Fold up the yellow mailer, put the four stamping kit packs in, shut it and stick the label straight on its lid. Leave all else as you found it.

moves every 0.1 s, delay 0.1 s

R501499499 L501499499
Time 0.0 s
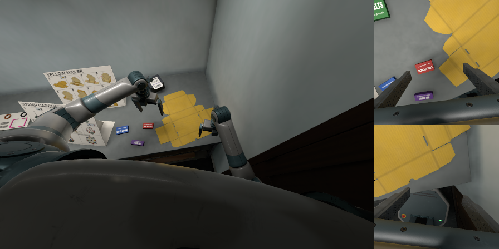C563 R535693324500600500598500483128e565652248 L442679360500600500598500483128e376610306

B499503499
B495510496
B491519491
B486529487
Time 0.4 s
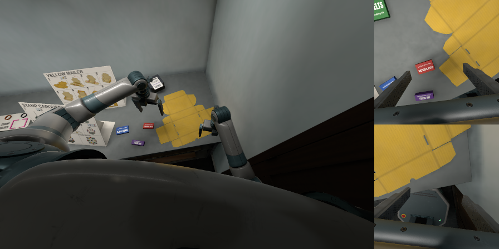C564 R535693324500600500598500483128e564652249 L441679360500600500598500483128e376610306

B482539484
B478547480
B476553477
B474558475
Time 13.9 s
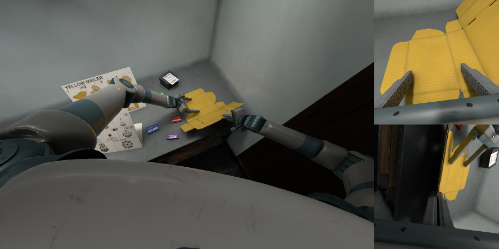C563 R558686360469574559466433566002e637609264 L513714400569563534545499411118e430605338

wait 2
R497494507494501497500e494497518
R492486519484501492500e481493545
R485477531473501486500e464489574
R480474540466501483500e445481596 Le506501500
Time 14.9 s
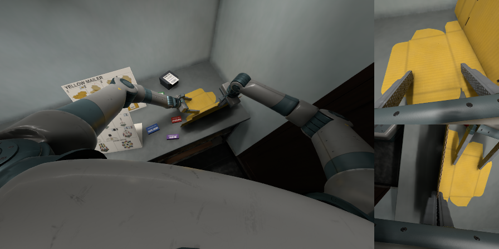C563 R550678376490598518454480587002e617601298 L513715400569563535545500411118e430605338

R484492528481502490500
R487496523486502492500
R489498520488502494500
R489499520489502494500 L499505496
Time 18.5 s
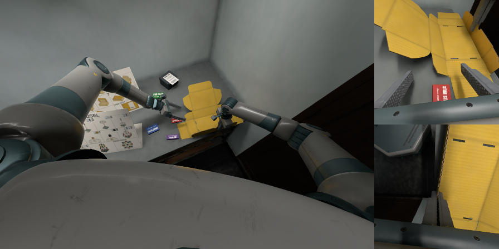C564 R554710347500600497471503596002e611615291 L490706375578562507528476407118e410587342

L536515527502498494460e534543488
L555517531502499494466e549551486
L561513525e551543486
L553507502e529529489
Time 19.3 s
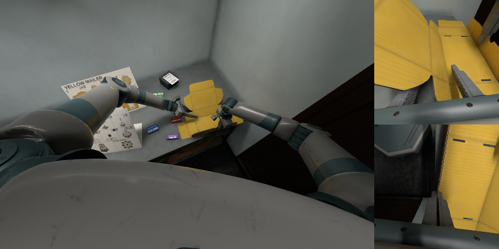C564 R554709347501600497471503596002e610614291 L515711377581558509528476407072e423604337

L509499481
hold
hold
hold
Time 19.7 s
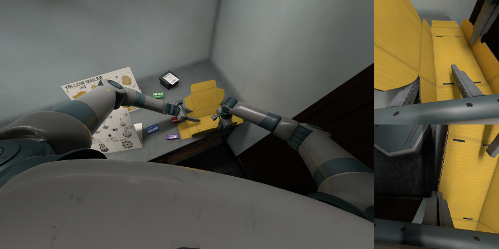C564 R554710347501600497471503596002e610614292 L518711371581558510528476407072e419605335

hold
L498500502500500500460
L498501506500500500460
L498502504500500500460
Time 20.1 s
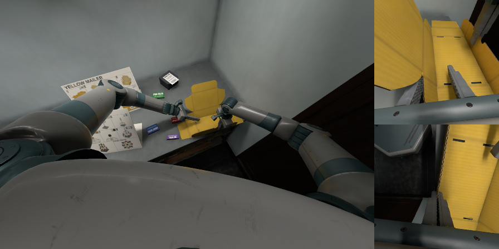C564 R554710347501600497471503596002e611614291 L518711372581557510528476407039e419605335

L499500502500500500468
L500500500
hold
L499500500501500500500
hold
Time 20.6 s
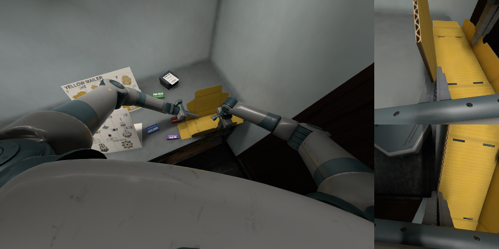C564 R554710347501600497471503596002e610614292 L518712373581557509528475407002e421605336

hold
hold
R500499499500500500540
R500499499500500500540
R500499499500500500540
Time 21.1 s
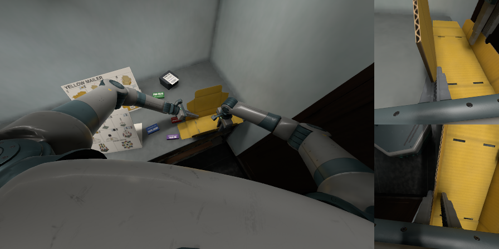C564 R554710347501600497471503596035e610614292 L517712373581557510528475407002e421605336

R500499500500500500536
hold
hold
R504489504503504501500
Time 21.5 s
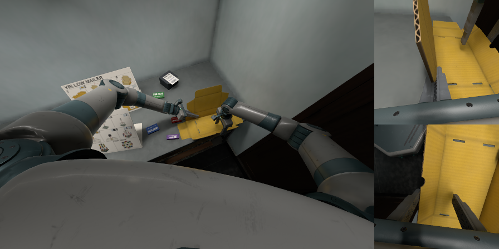C564 R554710347501600497470503595078e610614292 L517712373581557510528475407002e421605336

R511472512507510502500
R520464524508515506500
R527468535505518510500
R531480544500518514500
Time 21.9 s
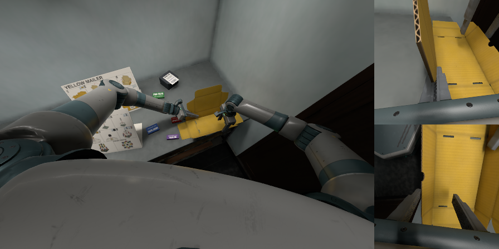C564 R558702352497600503481496598078e615612290 L518712373581557510529475408002e421605336

R533490550496517516500
R532495553495516517500
R530497553495515517500
R525500550496513515500
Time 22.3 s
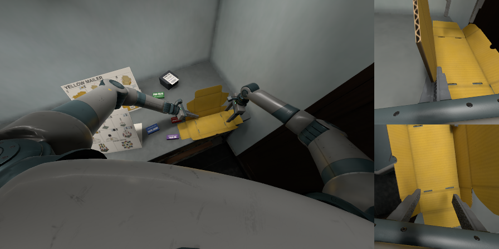C564 R568698368480598501501499600078e617609292 L517712373581557509528475407002e420605336

R515507544497509511500
R506513539499505506500
R498521526502499502500
R496530506506491499500
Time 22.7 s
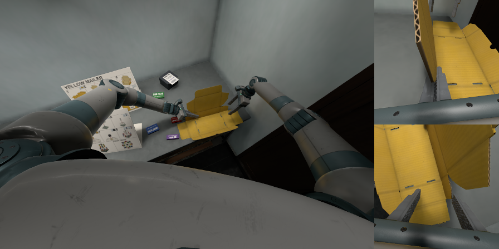C564 R573701383467594500511504599078e606607302 L517712373581557509528475407002e420605336

R496533486509484496500
R497527472511481492500
R496516467513481490500e534514466
R492510463513482490500
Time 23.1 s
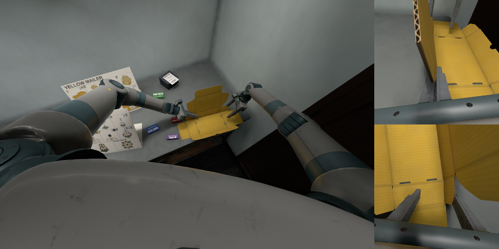C564 R573711380472596504494494600078e602611301 L518712373581557509528475407002e421605335

R479507461511483491500
R464505464509485491500
R453503482508490491500
R452500498507495492500
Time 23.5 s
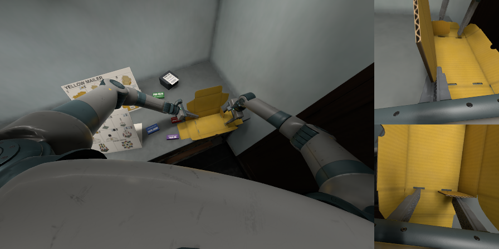C564 R566713369481597512475483595078e612614290 L517712373581557509527476407002e421605336

R475490495502498498500
R504479479497500504500
R530471463492504510500
R541468456490509513500
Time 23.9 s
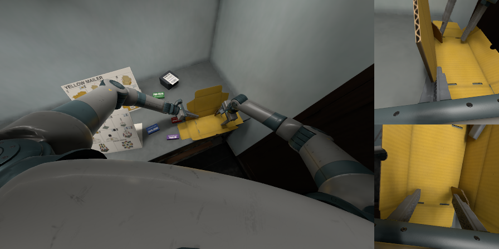C564 R560710365483598514473482594078e613615289 L518712373582557509528475407002e421605335

R544467455489512515500
R544468455489514515500
R541477451492515512500
R538489448495515507500
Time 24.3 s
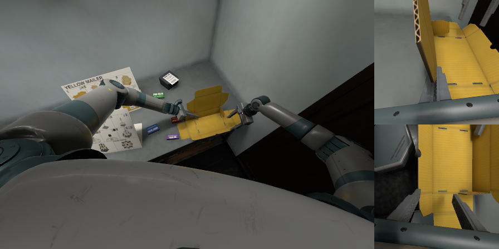C564 R573700351469595506488490599078e629610277 L517712373581557509528475407002e420605336

R534502444497516504500
R530513446499516502500e528490450
R520530458499514501500
R508543475500511500500
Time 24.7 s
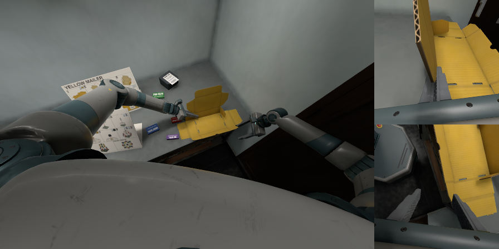C563 R584701334466594509506493600078e641606259 L517712373581557509528475407002e420605336

R493537505
R480520530
R468502547
R460495547
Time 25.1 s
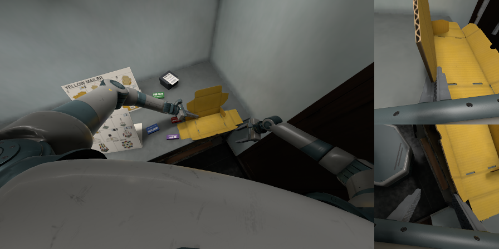C563 R582712336466593511514493599078e639610257 L517712374581558510528476407002e421605336

R452494534
R449496517
R452506492500500500500
R460513476500501501500
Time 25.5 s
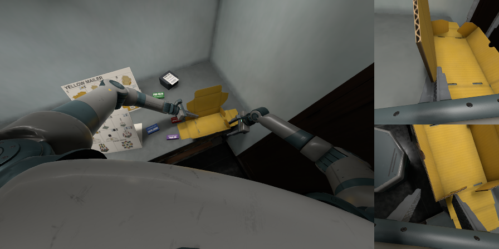C564 R568711346467594511514493599078e629615268 L517712373581557510528475407002e420605336

R483506486501504504500
R507490509502509507500
R529478528502516512500
R541475531503522517500
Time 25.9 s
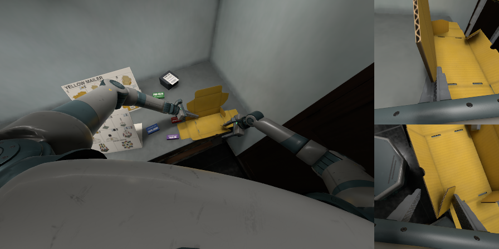C563 R563711344463592515520493598078e628618266 L517712374581557509528476407002e421605336

R546479522504527520500
R547485511506530520500
R543494498508532520500 L499499498502501497500
R537503489508531518500 L499498497503501494500
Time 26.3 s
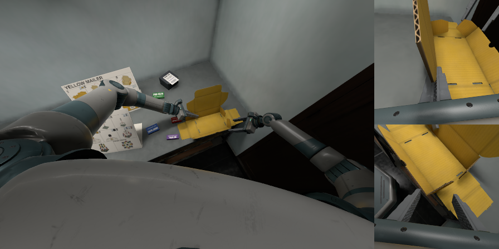C564 R577705351451582531549496587078e634616258 L517712373581557510529475407002e420606335

R529520487507524513500 L498497498503500491500
R521531490505515508500 L497497498503500490500
R511529495
R504518498501503501500 L498500499502500494500
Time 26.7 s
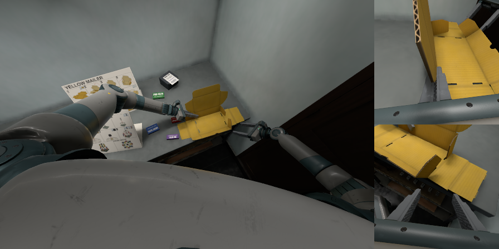C563 R587712348450571549570500572078e635619244 L517711374586550511526476407002e419609334

R501507500 L498502499
hold
hold
hold
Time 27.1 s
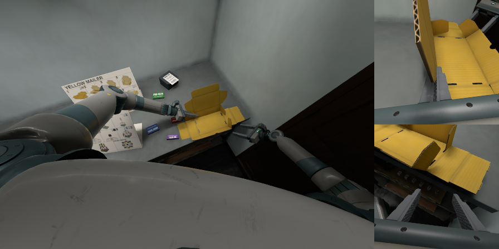C563 R588715348450571550571500571078e632622242 L517710374586549511526475407002e419610333

R495498514e496501515
R491496525500499499500e494501525 L499503499502500498500
R490488524502495491500e504490527 L499503499501500499500
R493479512504490482500e517477520 L499504499501500501500
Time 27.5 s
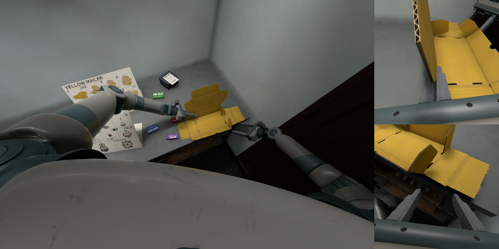C563 R586714353450571550570499571078e631622246 L517710374586549511526475407002e418610333

R493475499506485475500 L499504499500500502500
R490478493506483473500 L500504497500501503500
R486484491505483472500 L501504497500502505500
R483491491506485469500e494505504 L501504497499502505500
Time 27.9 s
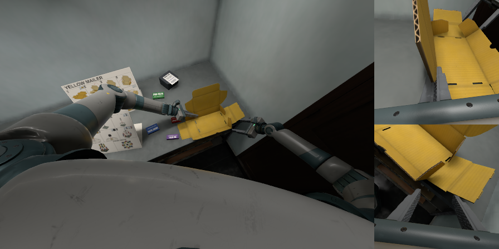C563 R584708353463580547556478580078e637616250 L516711374584552512529475407002e418609333

R483494492507486466500e486514503 L501503498499502504500
R481496492508487463500 L501501498499502503500
R479495491508487460500 L500501498
R478490500506488465500 L501501496503503501500
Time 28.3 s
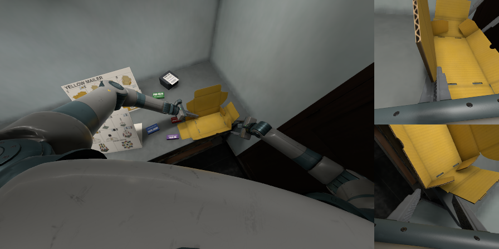C563 R579706350488586550530456584078e634619250 L517712374581557511530476408002e420606335

R478482517503488477500 L503500494507505502500
R479480532498485489500 L505500491512507503500
R480484540494481496500 L507500489514509504500
R482490534493474498500 L507500489512508503500
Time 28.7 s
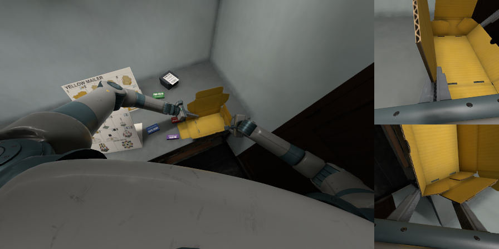C563 R573702355502586552505448585078e627624256 L518712374580558513527484405002e419606335

R484494521495466499500
R486497508495460499500
R487500502492457498500 L505501491501506500500
R487503499488457494500
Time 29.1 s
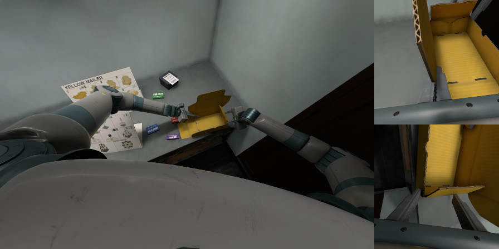C564 R568700361486589542472455585079e629615269 L518712373579559518527493404002e415609332

R487506498484458490500
R487507498483462488500
R488507497485467487500
R490511497487473486500 L503501491499505499500
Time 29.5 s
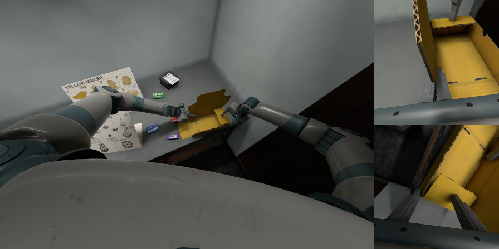C564 R565703360483597518433475570079e627606284 L518712373578559518527494404002e415609332

R491515497489478486500 L502501492499503499500
R496518501493477486500 L500501494499501499500
R502518507498469488500 L499501496499500499500
R507517512502464492500 L499501497500500499500
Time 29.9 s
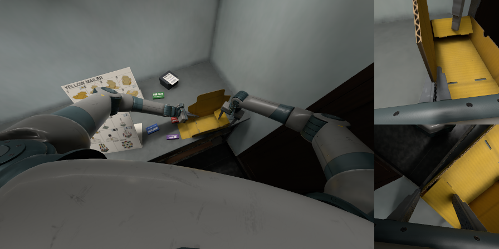C563 R564707359497600503415496552079e617604297 L518712373578559520529493405002e414610331

R509513513504465496500
R511509511504469498500
R510507509504472499500 L499501497500501500500
R511506509504474499500
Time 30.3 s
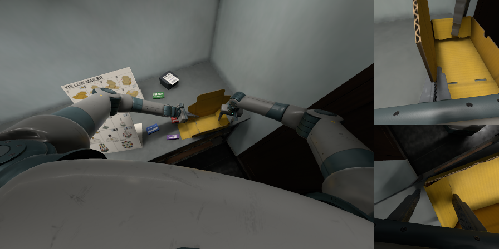C564 R567711363500600506401499516078e613603300 L518712373578559520530493405002e413610330

R510505510503474500500
R510504510502474500500
R510503510502474500500 L499501498
R508502508502479500500
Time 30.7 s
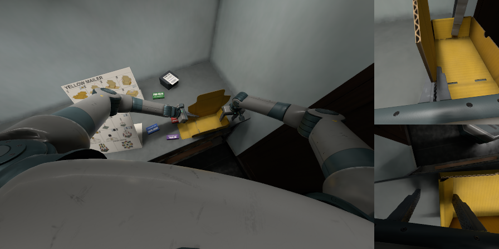C564 R570713367498600509401499486078e614602300 L518712373578559520530493405002e413610330

R505501505501487500500
R503500502
hold
hold
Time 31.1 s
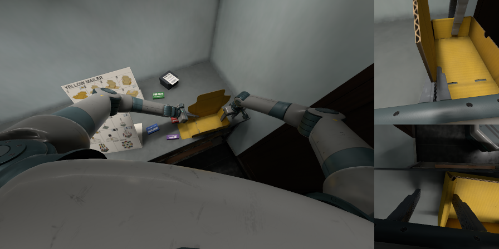C564 R571713368495599510404498471079e614601301 L518712373578559520530493405002e413610330

hold
R495501497500500499460
R488501495500500499460
R488502495500500498460
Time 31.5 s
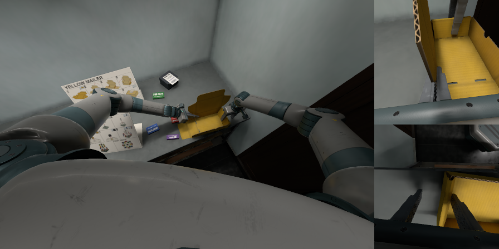C564 R569713368495599509405498470055e614601301 L518712373578559520530493405002e413610330

R497503496501501498460
R499503497
R502503497
hold
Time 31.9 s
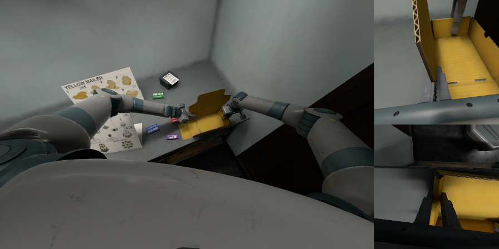C564 R566713368493599509405496470019e613602301 L519712373578559520530492405002e414611330

hold
hold
hold
hold
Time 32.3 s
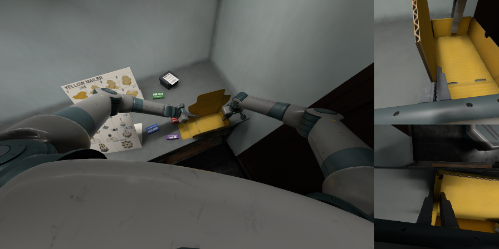C564 R567713367493599510405497470014e613602301 L518712373578559520530493405002e414611330

hold
hold
hold
hold
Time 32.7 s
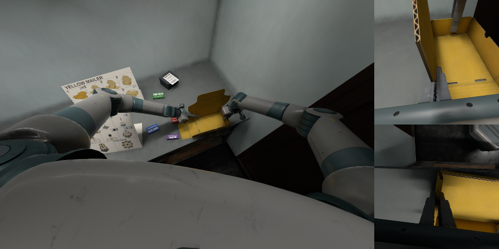C563 R567713368496599511405500470008e613602301 L518712373578559520530493405002e414611330

hold
hold
R499504498
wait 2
L498501498500501501540
L498501498500501501540
